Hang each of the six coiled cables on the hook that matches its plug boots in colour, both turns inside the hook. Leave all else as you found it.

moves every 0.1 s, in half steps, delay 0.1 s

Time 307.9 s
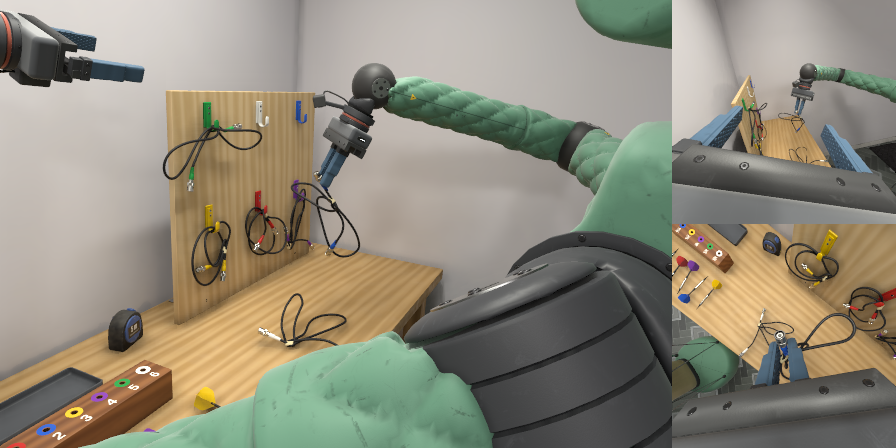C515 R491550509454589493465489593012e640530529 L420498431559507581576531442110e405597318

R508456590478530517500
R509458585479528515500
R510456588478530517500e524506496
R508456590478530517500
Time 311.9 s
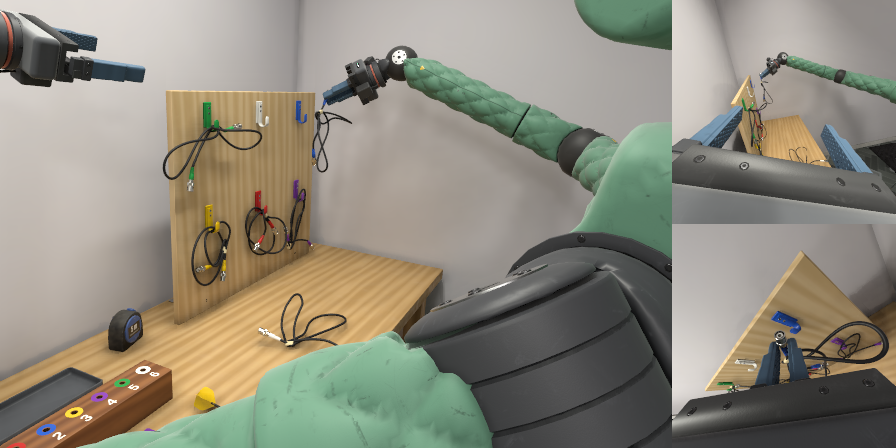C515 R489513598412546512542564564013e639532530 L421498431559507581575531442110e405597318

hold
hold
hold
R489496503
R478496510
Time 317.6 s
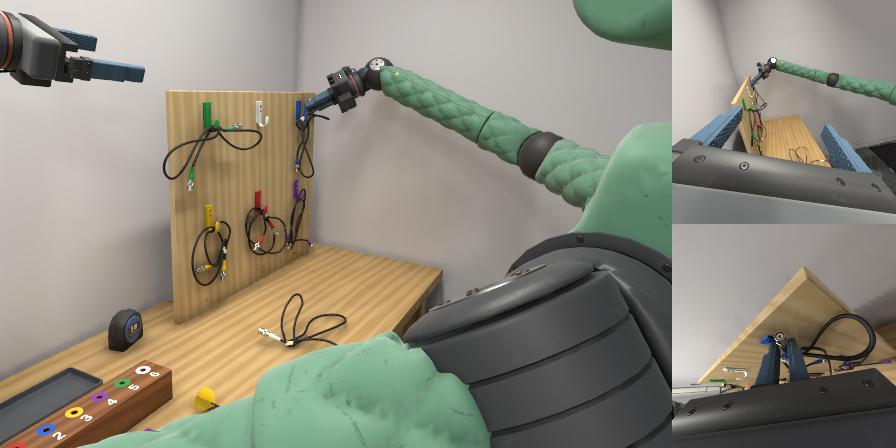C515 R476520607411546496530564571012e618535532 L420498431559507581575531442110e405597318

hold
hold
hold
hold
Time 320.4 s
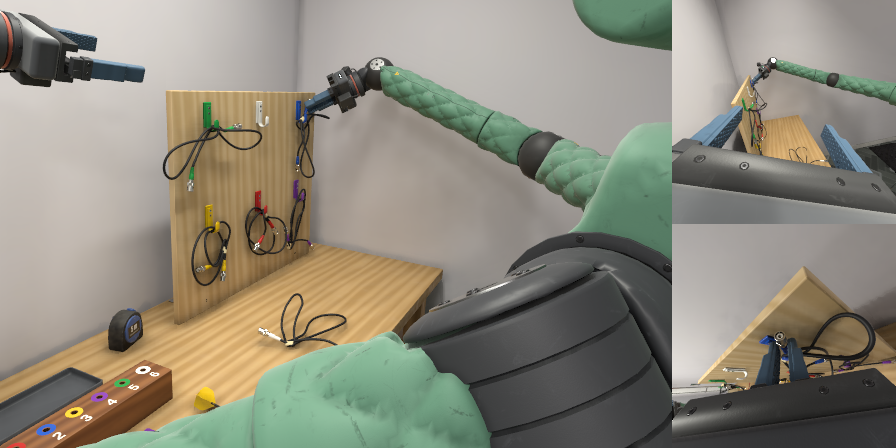C515 R476520607411546496530564571012e618535532 L420498431559507581575531442110e405597318

hold
hold
hold
hold
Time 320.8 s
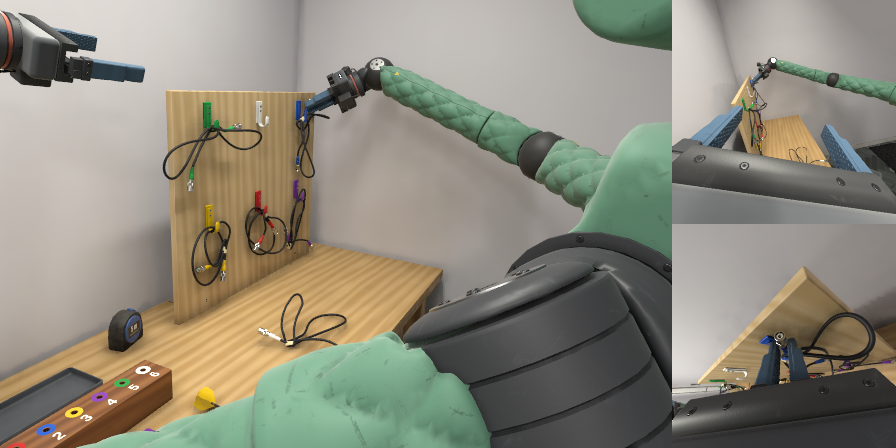C515 R476520607411546496530564571012e618535532 L420498431559507581575531442110e405597318

hold
hold
hold
hold
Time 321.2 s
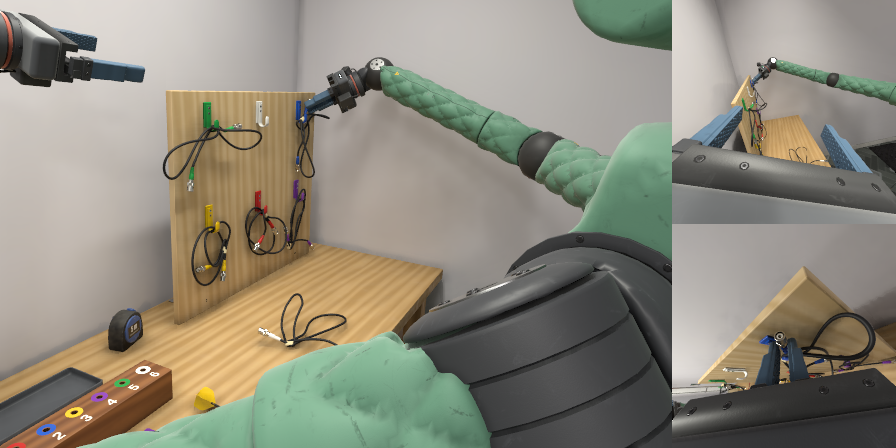C515 R476520607411546496530564571012e618535532 L420498431559507581575531442110e405597318

hold
hold
hold
hold
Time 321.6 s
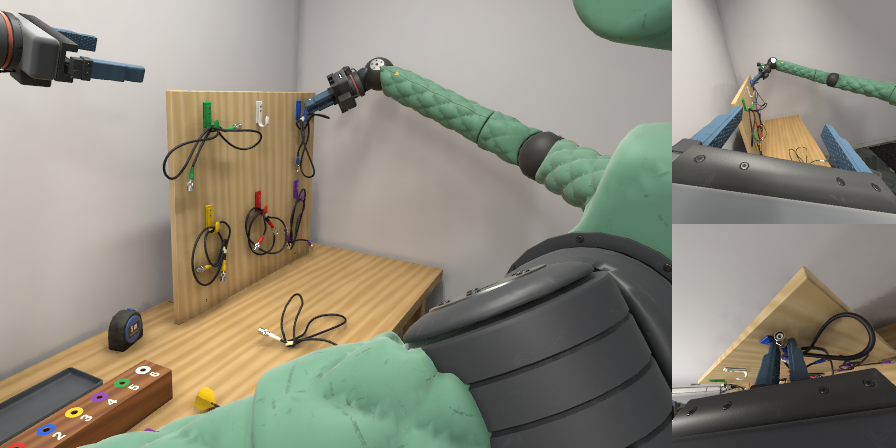C515 R476520607411546496530564571012e618535532 L420498431559507581575531442110e405597318

hold
hold
hold
hold
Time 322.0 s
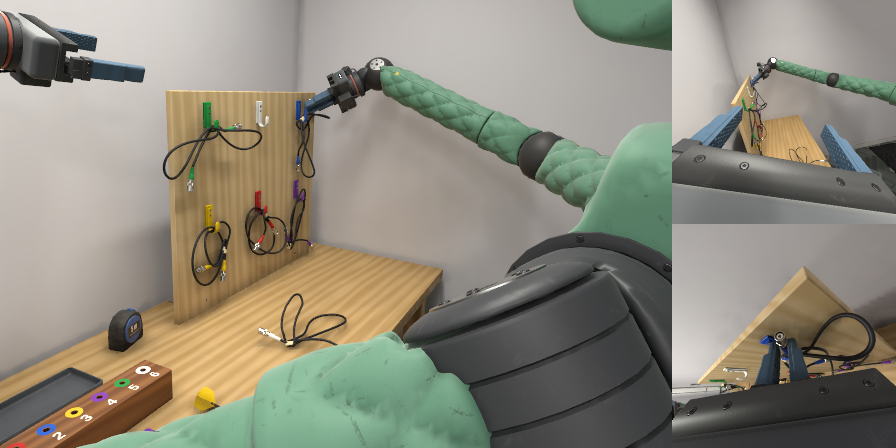C515 R476520607411546496530564571012e618535532 L420498431559507581575531442110e405597318

hold
hold
hold
hold
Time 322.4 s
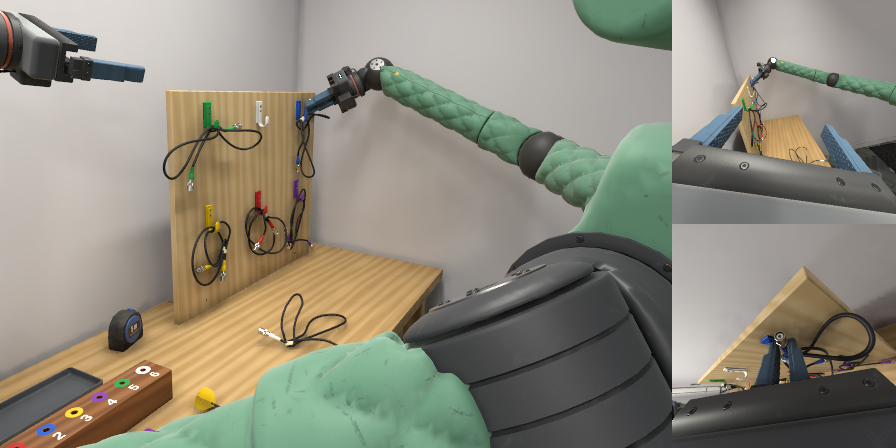C515 R476520607411546496530564571012e618535532 L420498431559507581575531442110e405597318

hold
hold
hold
hold
hold
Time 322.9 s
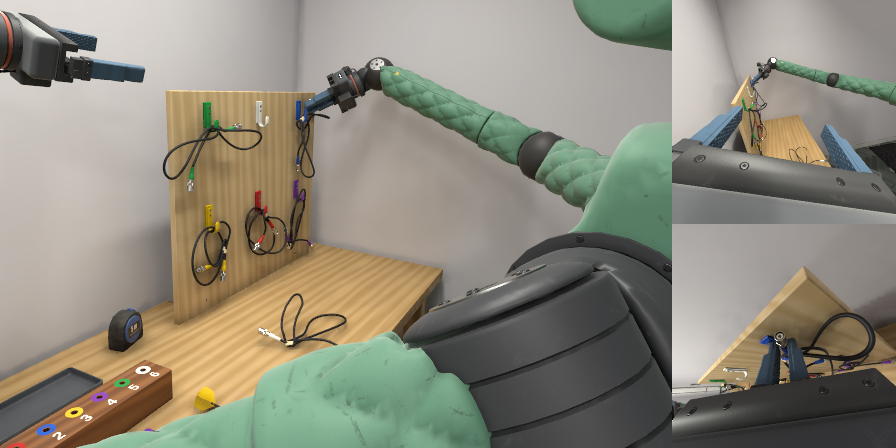C515 R476520607411546496530564571012e618535532 L420498431559507581575531442110e405597318

hold
hold
hold
hold
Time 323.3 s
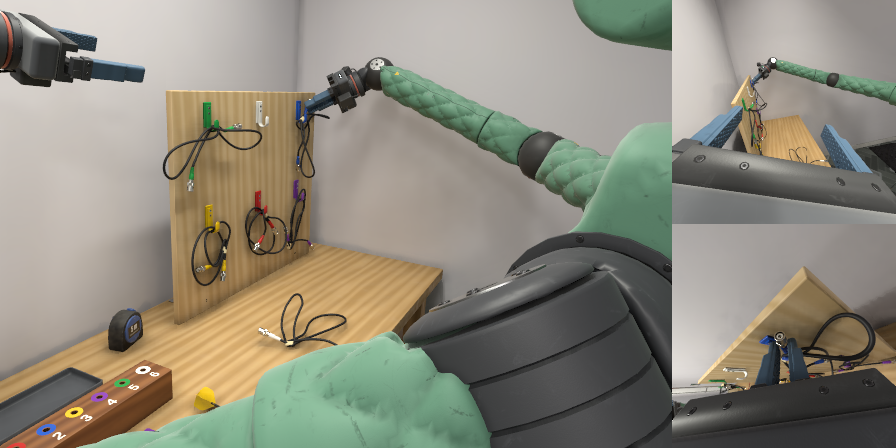C515 R476520607411546496530564571012e618535532 L420498431559507581575531442110e405597318

R503498495500500500510
R506502494500500500513
R508504495
R507504497
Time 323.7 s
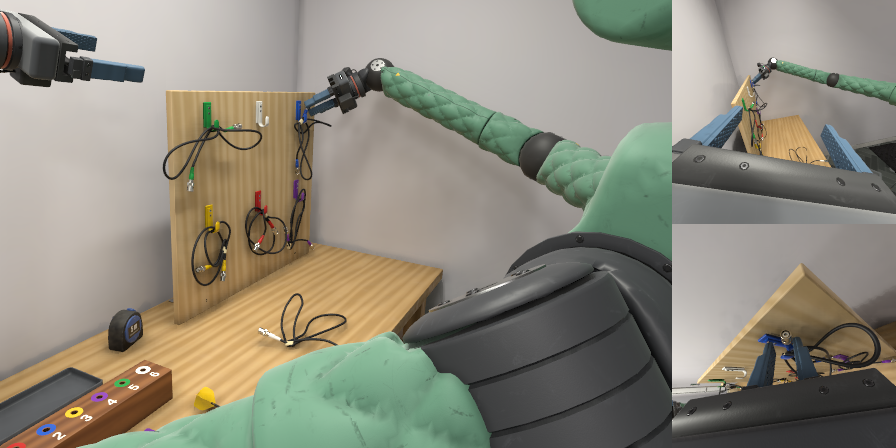C515 R477521606411546496530564571025e619535532 L420498431559507581575531442110e405597318

R504504498500506500500
R504506498500514500500
R507506497
R508504498
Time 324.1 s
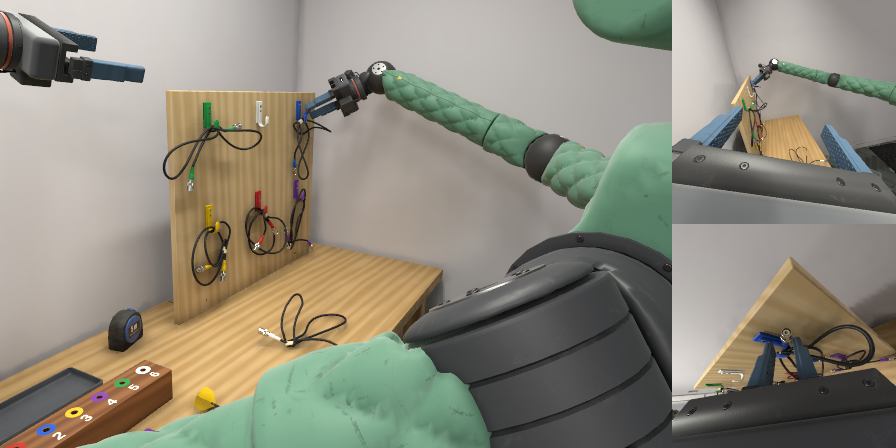C515 R478523606411546501534564569025e623536532 L420498431559507581575531442110e405597318

R507504500
R507502497
R510496495
R516488493500502500503
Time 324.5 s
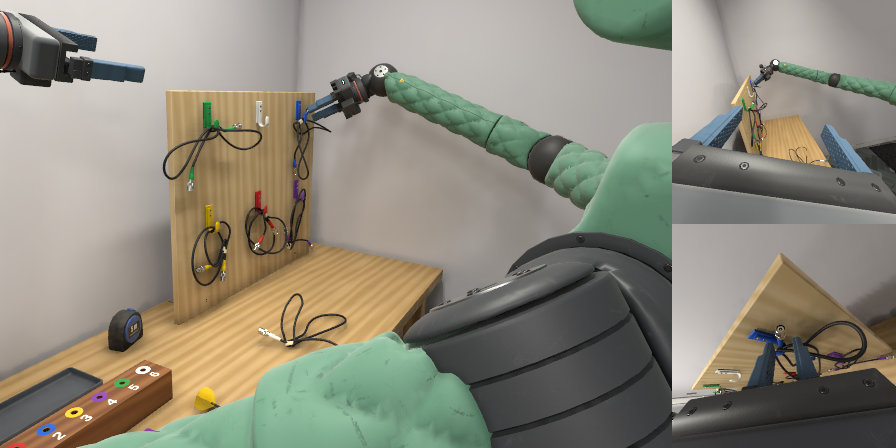C515 R480524607411546501535564569025e625537532 L420498431559507581575531442110e405597318

R529480487500504500500
R545474480500508500500
R559468473500512500500
R564464469500514500500
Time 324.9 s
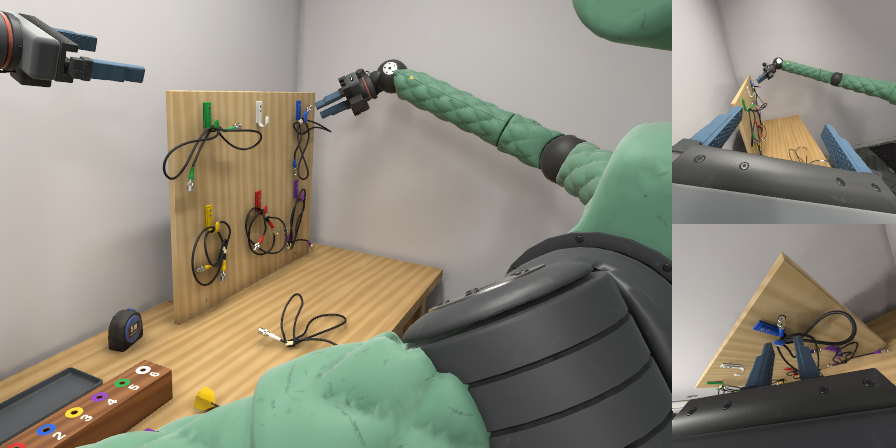C515 R488520603412546506538564566028e635536531 L421498431559507581575531442110e405597318

R553468471500512500500
R536480480500508500500e526490495
R515490488500504500500
hold
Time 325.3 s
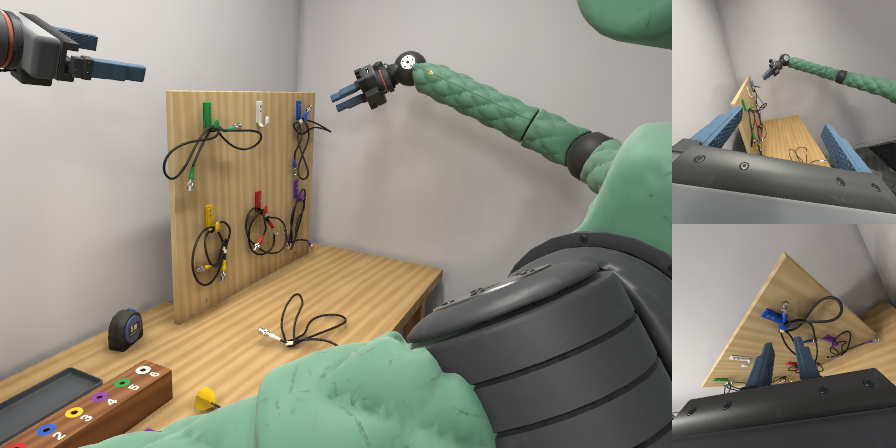C515 R496516600412546512543564564028e645533529 L421498431559507581576531442110e405597318

hold
hold
R510498487499504497500
R521502478497508493504
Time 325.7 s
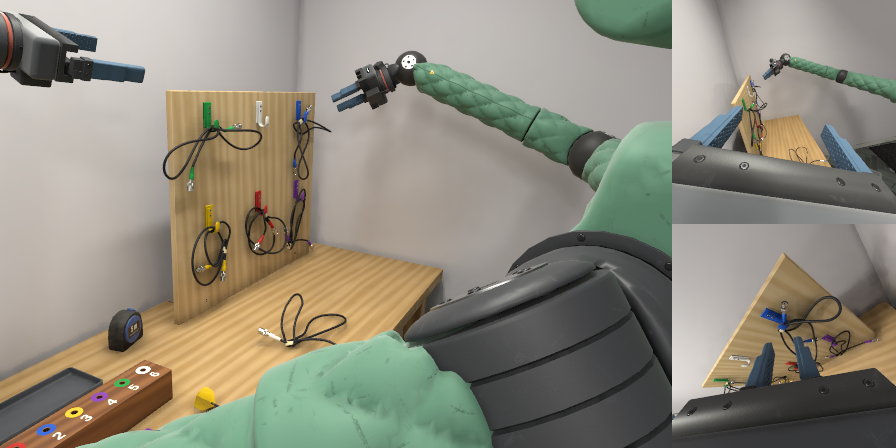C515 R496516600412546512543564564028e645533529 L420498431559507581575531442110e405597318

R536508464496512488500
R546516451492516483506
R544528436489520479500
R533544427489524477500
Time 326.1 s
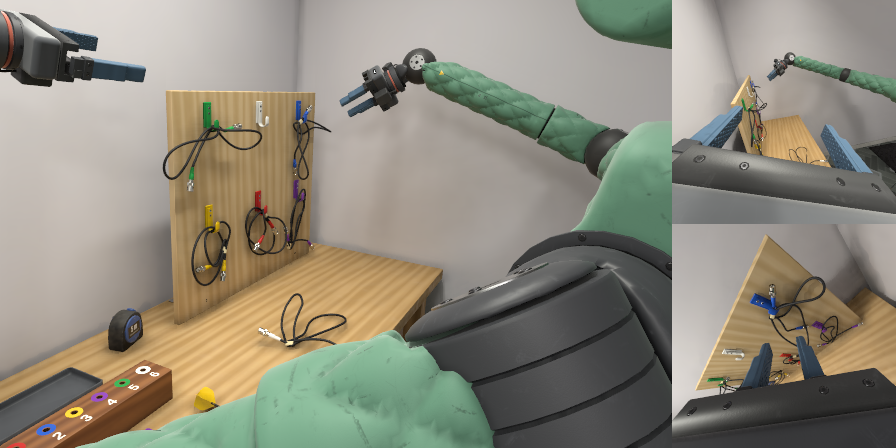C515 R504519592418555519555562556034e653531526 L421498431559507581575531442110e405597318

R512558423489524477500
R490568424489522479503
R477576423489520479500
R471580421489520479500e463494510
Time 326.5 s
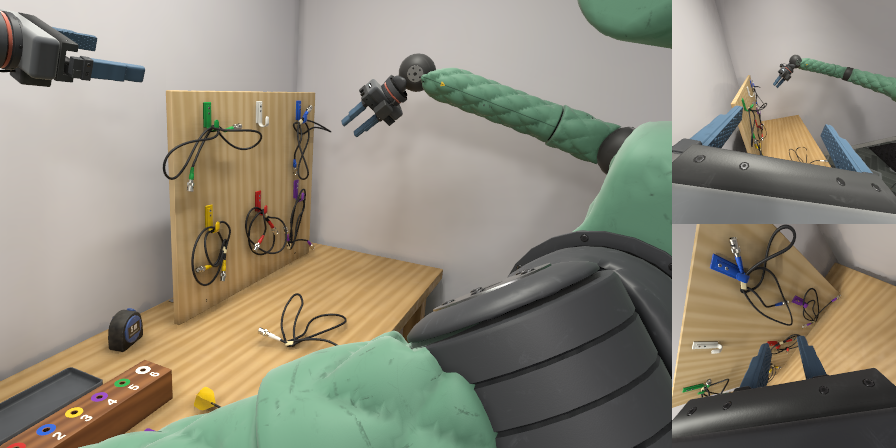C515 R504535574434570527574556538037e658530525 L420498431559507581576531442110e405597318

R468578422489520479500e452492513
R469578420489520479503e447496514
R471578421489520479500e441500516
R469580420491520480500e434502516
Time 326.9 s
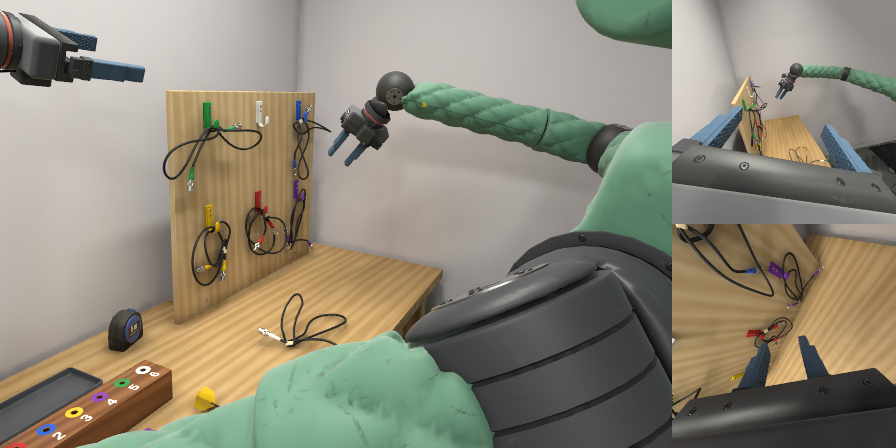C515 R498550561447579530584548524040e653529526 L421498431559507581575531442110e405597318

R470578423491520480500e425500515
R469582420489520479503
R469578420489520479500
R472578419489520479500
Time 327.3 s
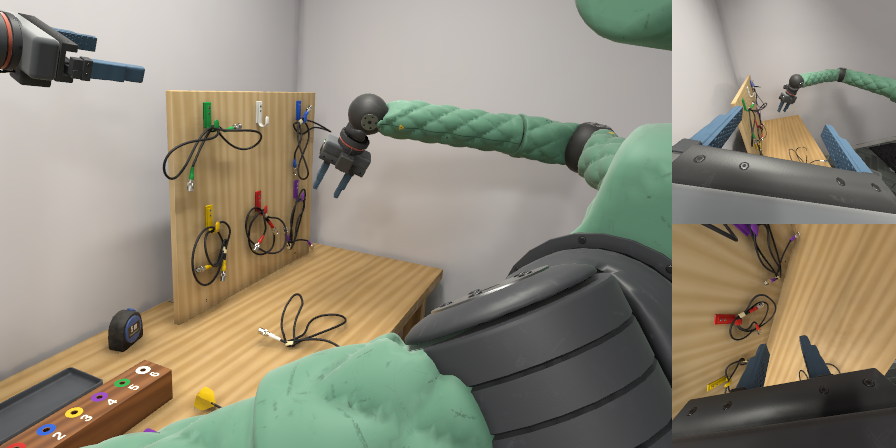C515 R491569543465589530594535506043e637529530 L420498431559507581575531442110e405597318

R472578419489520479500
R472578419489520479504e406512508
R471578421491520480500e401516505
R471578421491520480500e398516501
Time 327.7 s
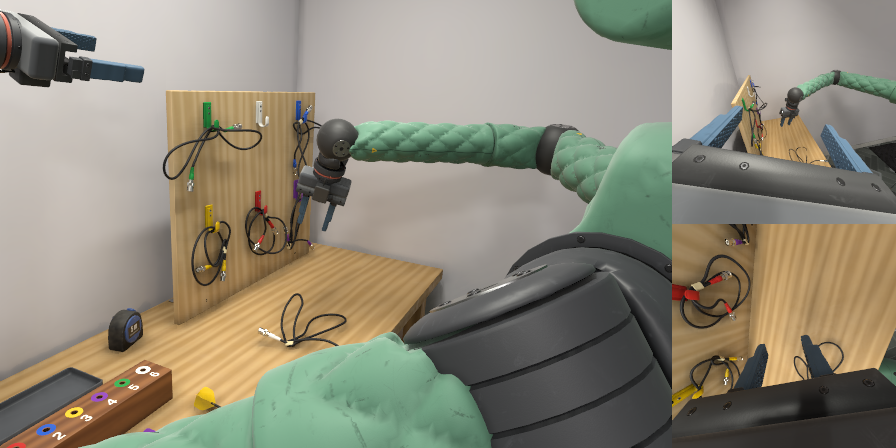C515 R484586526483595527597521490047e619531532 L420498431559507581575531442110e405597318

R471578421490520482500
R472578419488520481503
R476568429490518482500
R481556439493516484500
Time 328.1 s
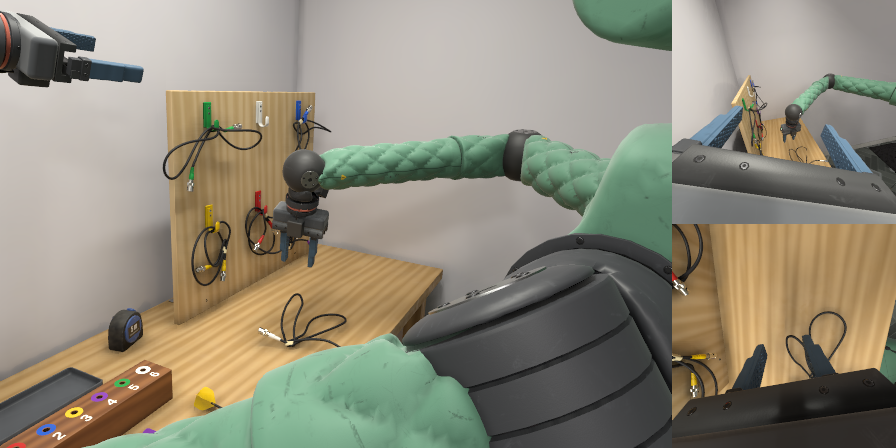C515 R478603511499598521597506475050e601536531 L420498431559507581576531442110e404597318

R488542455495512490500
R492526471496508495500
R498510487498504496500
hold
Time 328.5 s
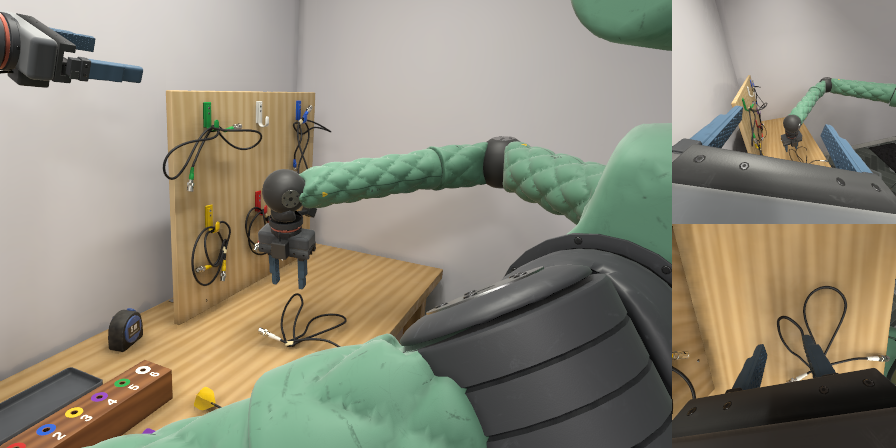C515 R476609504506598518595500469050e593539530 L420498431559507581576531442110e404597318

hold
hold
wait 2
R503498502
R502498504
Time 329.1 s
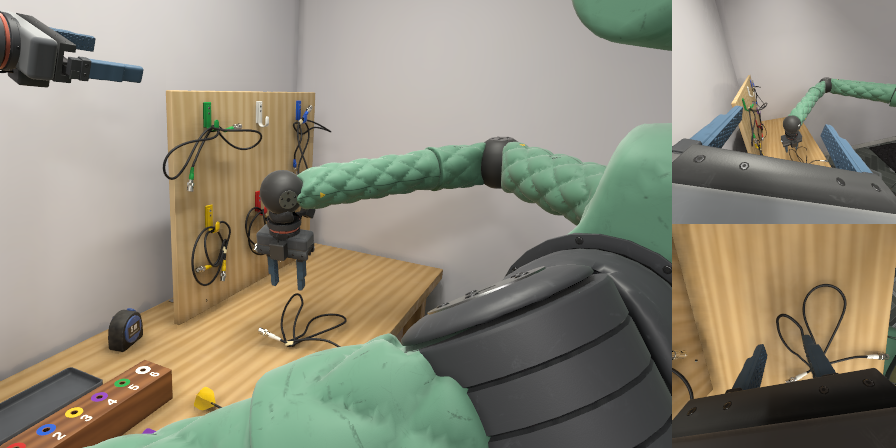C515 R475609504506598518595500469050e593539530 L420498431559507581576531442110e404597318

R503498502
hold
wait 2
R502506504499500502492
R500516507499500502469
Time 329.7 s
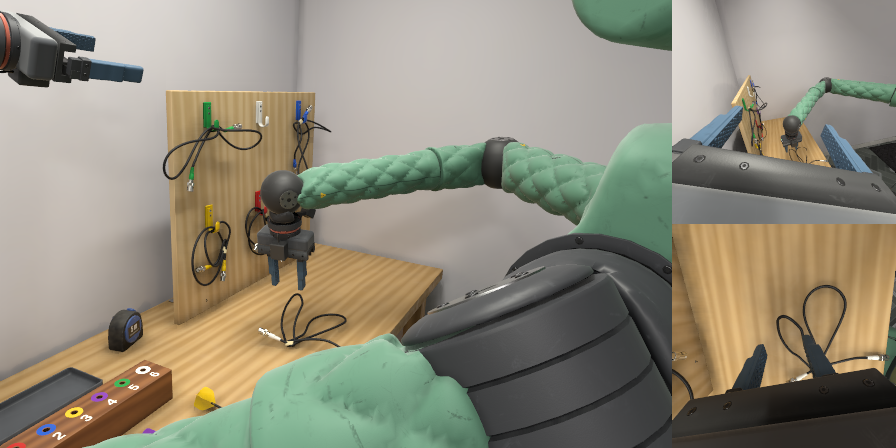C515 R476609504506598518595500469050e593539530 L420498431559507581576531442110e404597318

R499528509
R499536509e485520498
R500546507e485522498
R501546505
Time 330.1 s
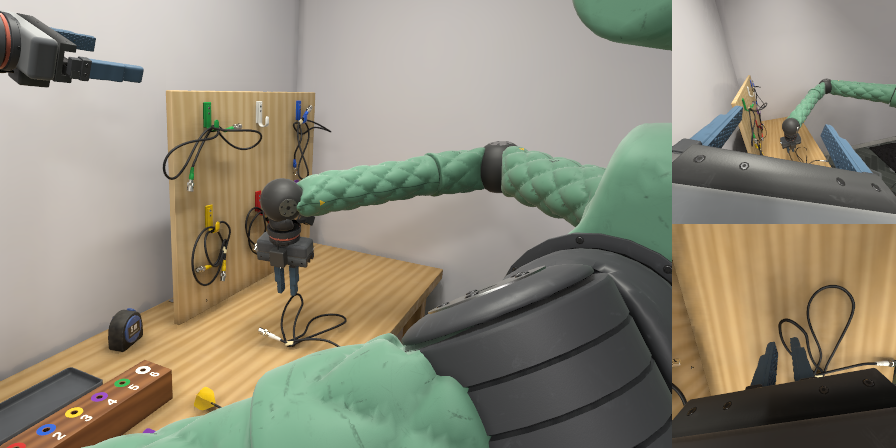C515 R475616506506598518595500469019e592542530 L420498431559507581576531442110e405597318

R506544501
R509534501
R519526500
R528516501
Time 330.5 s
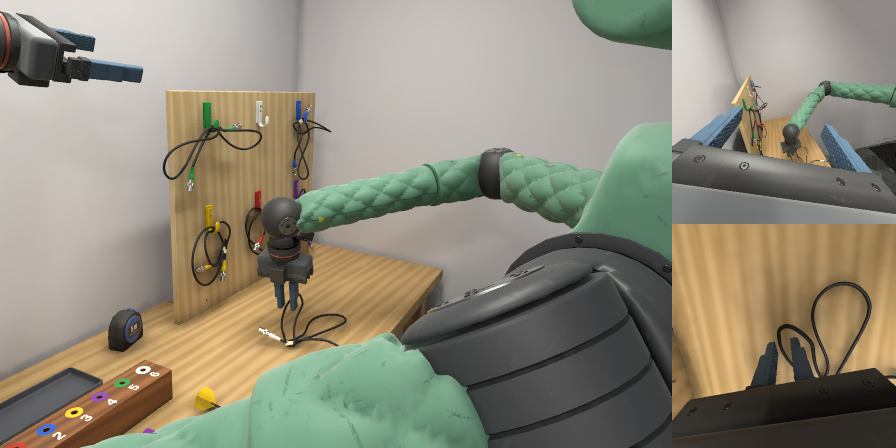C515 R475624507506598518595500469019e592546530 L420498431559507581576531442110e405597318

R533506499
R537504497
R536504499
R533504499
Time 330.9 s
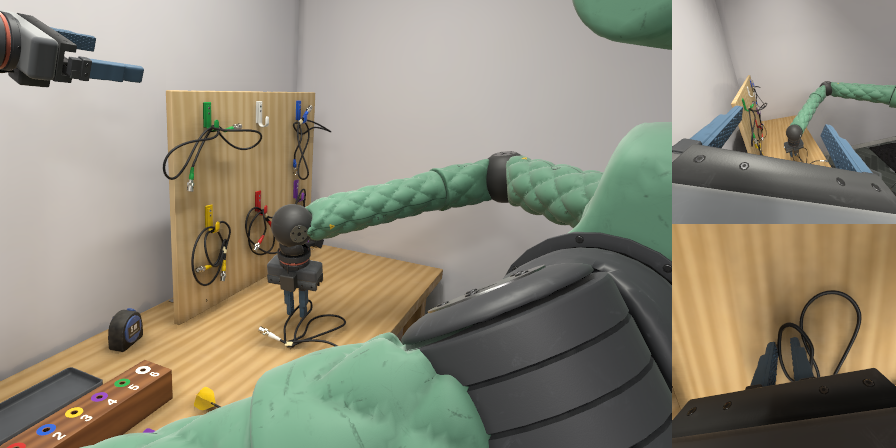C515 R482627507506598518595500469020e599547531 L420498431559507581576531442110e405597318

R531506500
R527508498
R521508496
R513504498
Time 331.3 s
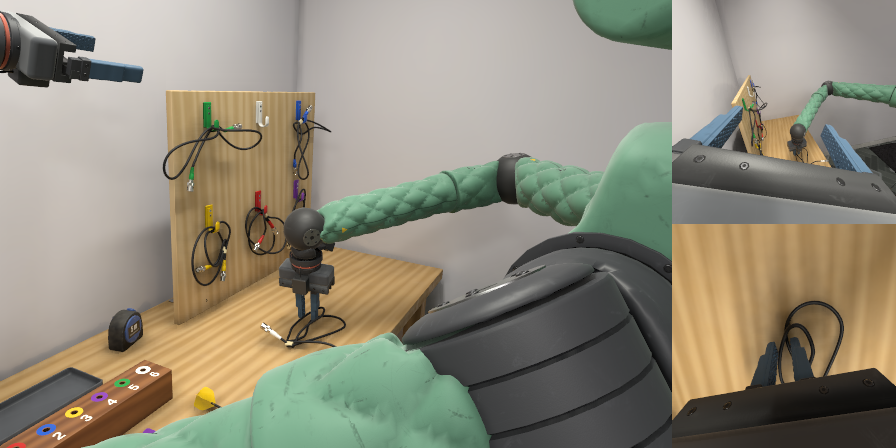C515 R488629506506598518595500469020e604548531 L420498431559507581576531442110e405597318

hold
hold
hold
R501502498499508502500
R501506498497516501500
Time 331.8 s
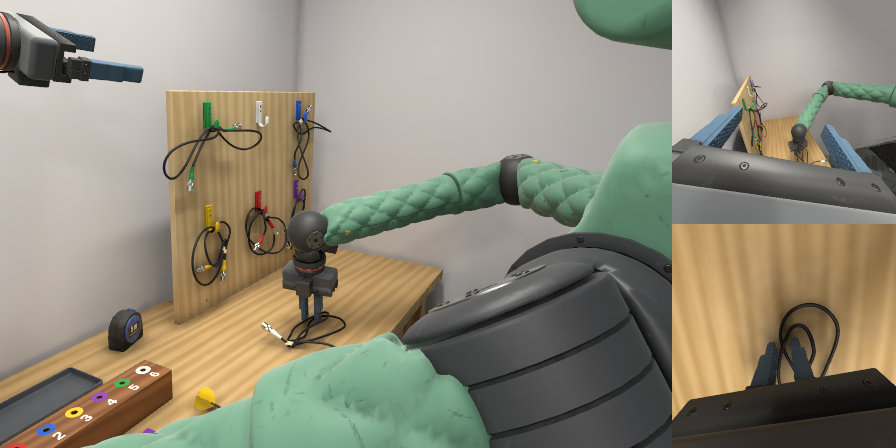C515 R489630506506598518595500468020e604549531 L420498431559507581576531442110e405597318

R501508498495520501500
R501504498496520502500e489510498
R503502499497514501500
hold
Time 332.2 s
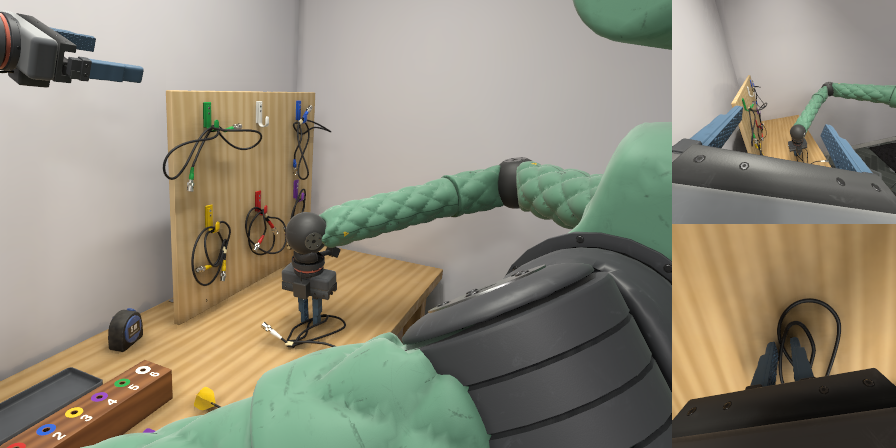C515 R488632506507599514590500456020e604550531 L420498431559507581576531442110e405597318

hold
R501498498502500501481
hold
hold
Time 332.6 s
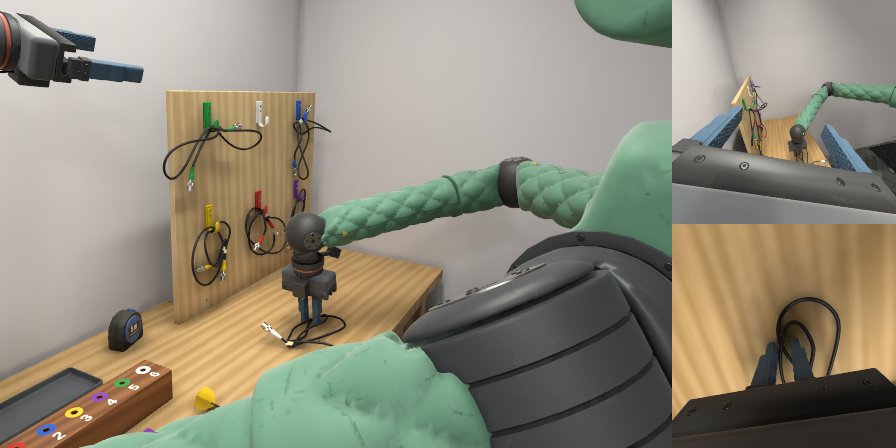C515 R488632506507599515589500454020e604550531 L420498431559507581576531442110e405597318

R503498499
hold
hold
hold
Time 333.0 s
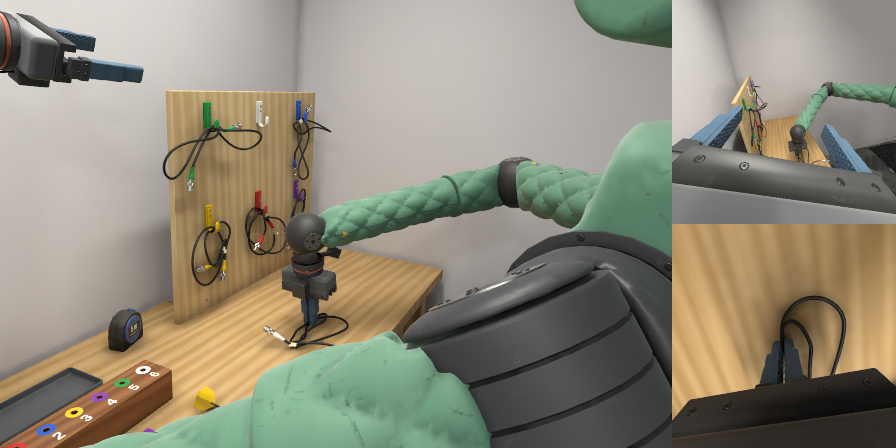C515 R488632506507599515589500455005e604550531 L420498431559507581576531442110e405597318

hold
R503492499
R501482498501498503500
R500464496504494505500
R497446493509490508500
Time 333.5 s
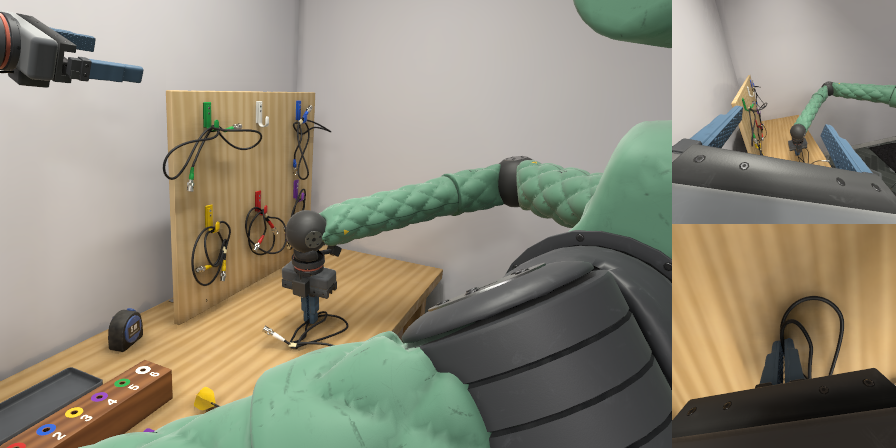C515 R488628505505599516590502456005e605549531 L420498431559507581576531442110e405597318

R494426491513486513500e502466501
R493412489518484516500
R491404492521480520500
R489398495522478521500
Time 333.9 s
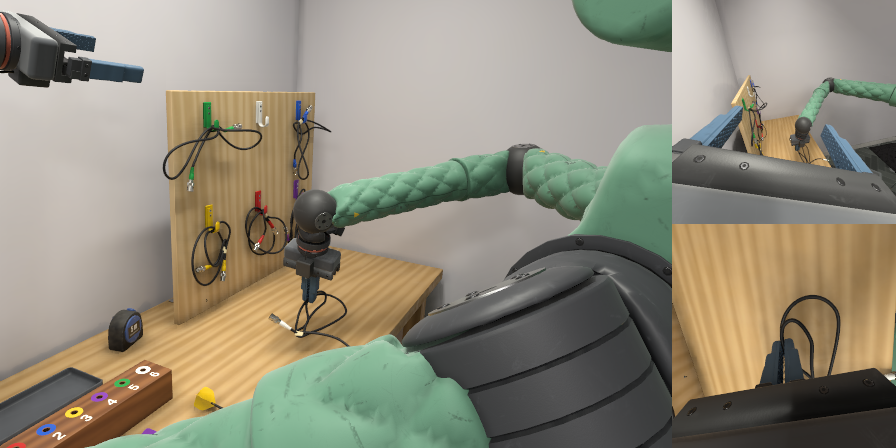C515 R487614504495596526593514466005e607542532 L420498431559507581576531442110e404597318

R491400499522478521500e517462499
R490398501522478521500e520456498
R488396504524478522500
R489400507525478520500
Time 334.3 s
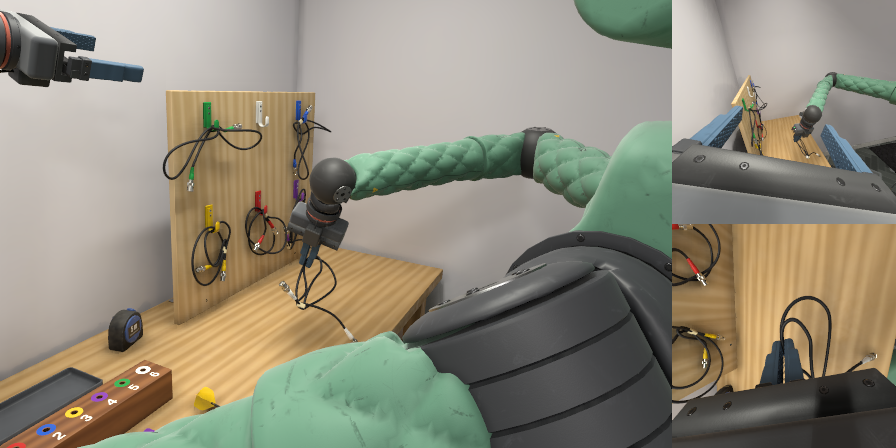C515 R484591504473587541593534488005e614531531 L420498431559507581576531442110e405597318

R490400517524478522500e536472499
R492406528522478521500
R494408544522478521500
R495412553522476521500
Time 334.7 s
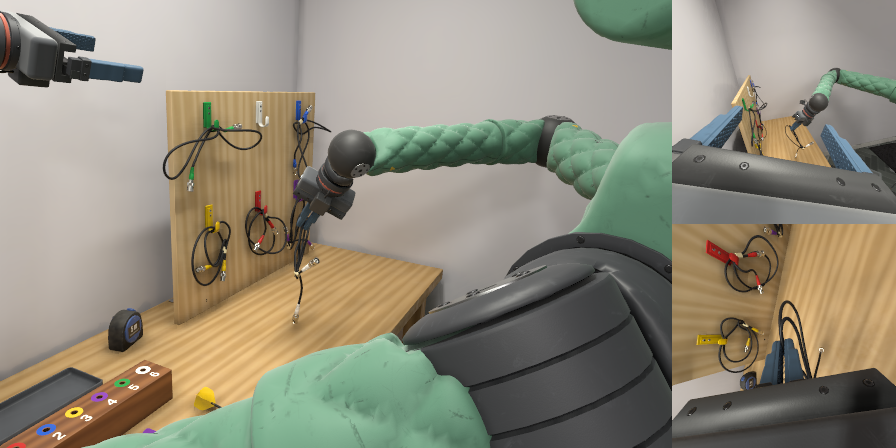C515 R481571510454574549587548510005e623526531 L420498431559507581576531442110e405597318

R496414563524476522500e561496495
R497416566524478522500e560496494
R497416566524478522500e555502494
R497416566524478522500e551508494
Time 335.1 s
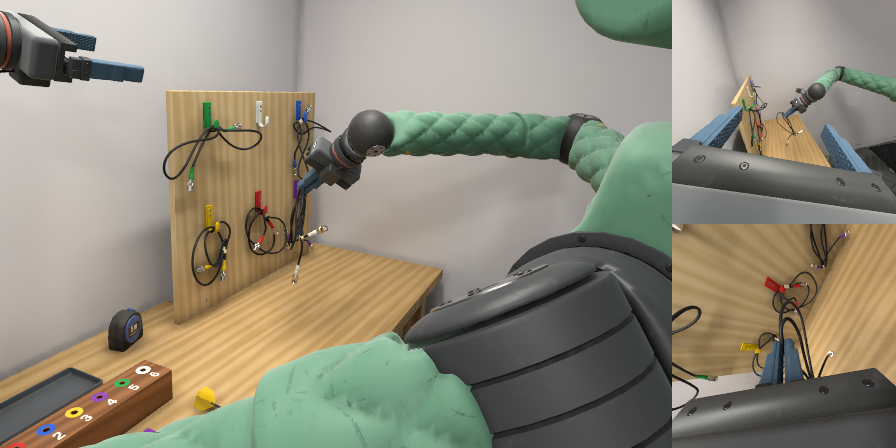C515 R480554523436558551576556532005e637524529 L420498431559507581576531442110e405597318

R497414566524478522500e546508493
R496416563524478522500e544510494
R491420560522478521500e531510495
R484426556522478521500e515510498
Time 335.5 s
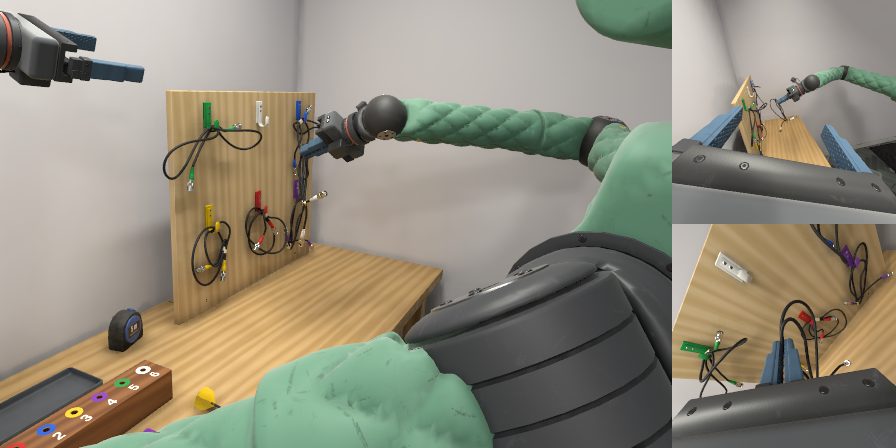C515 R479537537421539548561559553005e647525527 L420498431559507581576531442110e405597318

R468434553521480520500e493508503
R455446547518484516500e474506508
R448462536515486514500e452506510
R449474525512490512500e452508510
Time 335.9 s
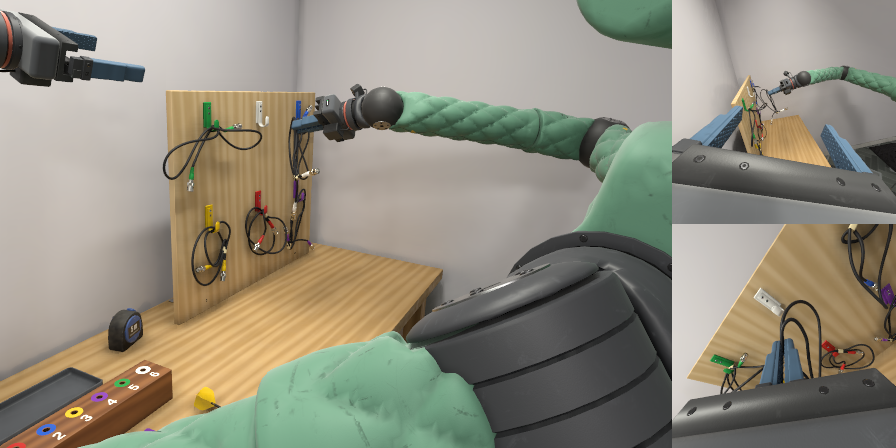C515 R472527546413525542548557566005e647526528 L420498431559507581576531442110e405597318

R460482515507494507500
R476488509504496505500
R489490503
hold
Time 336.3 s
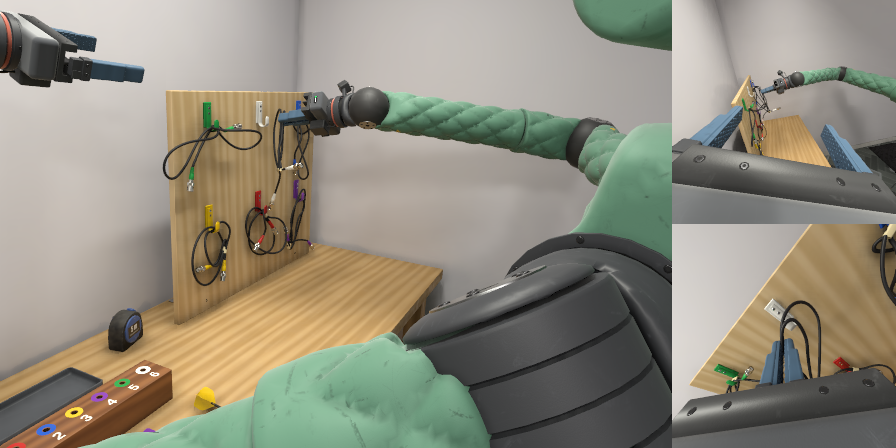C515 R464524550410518539542556571005e640526529 L420498431559507581575531442110e404597318

hold
hold
hold
hold
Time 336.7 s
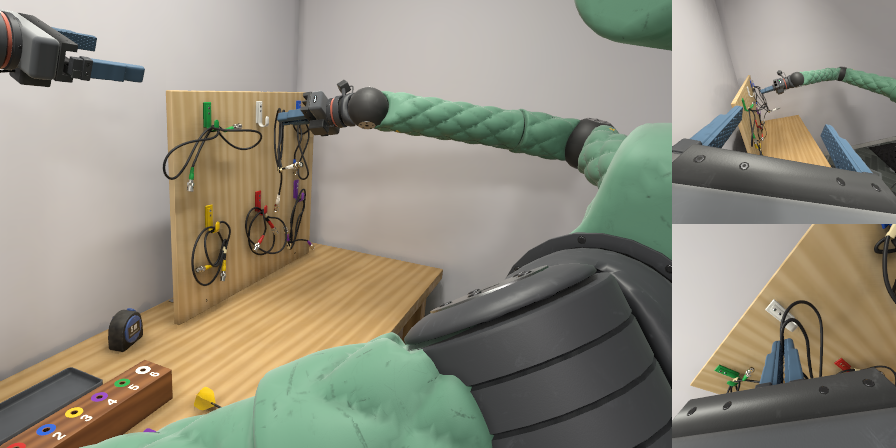C515 R464524550410518539542556571005e640526529 L420498431559507581575531442110e405597318

R500498496
hold
R500496496
hold
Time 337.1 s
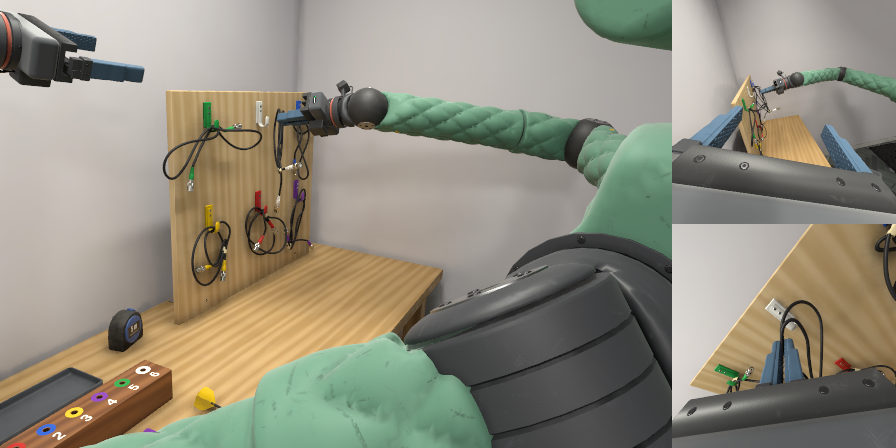C515 R464525550410518539542556571005e640527529 L420498431559507581576531442110e405597318

hold
hold
hold
hold
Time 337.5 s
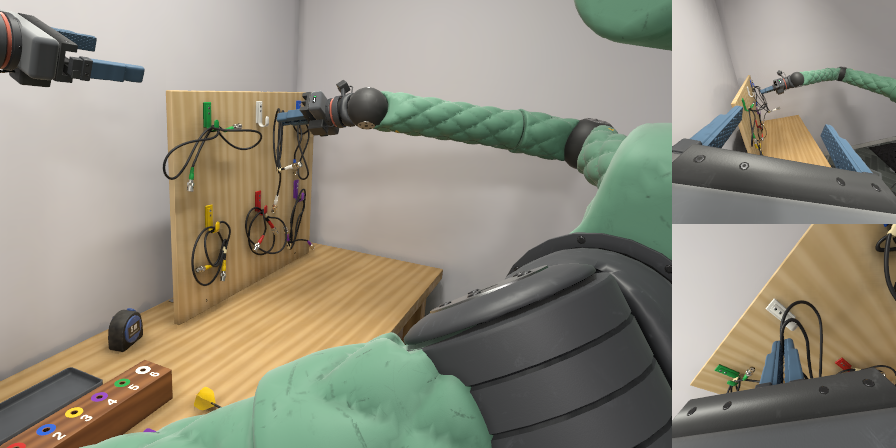C515 R464524550410518539542556571005e640527529 L420498431559507581575531442110e405597318

hold
hold
hold
hold
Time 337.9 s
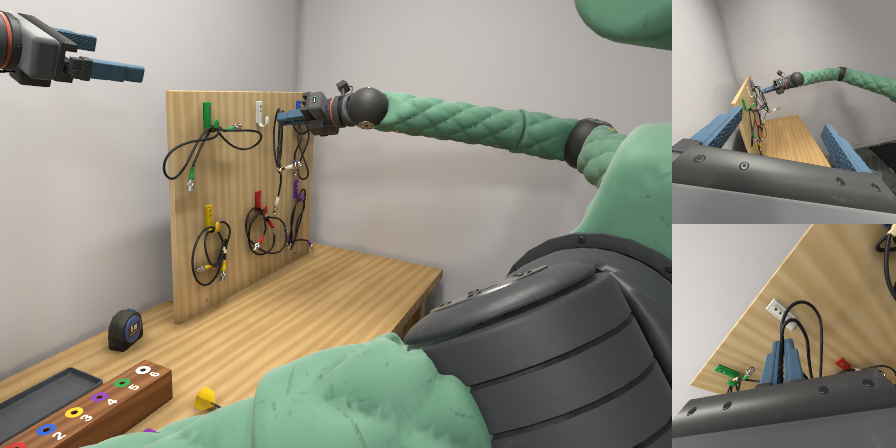C515 R464524550410518539542556571005e640527529 L420498431559507581575531442110e405597318

hold
hold
hold
hold
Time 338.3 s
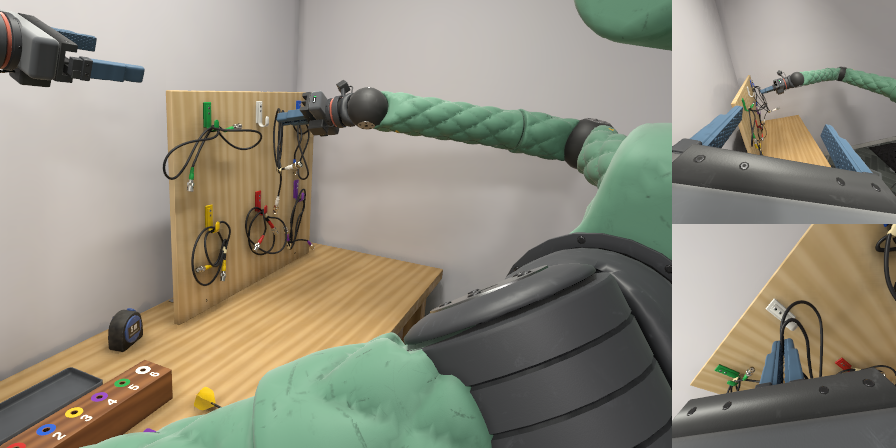C515 R464524550410518539542556571005e640527529 L420498431559507581576531442110e405597318

hold
hold
hold
R496500500500506500500
R488502500500512500500
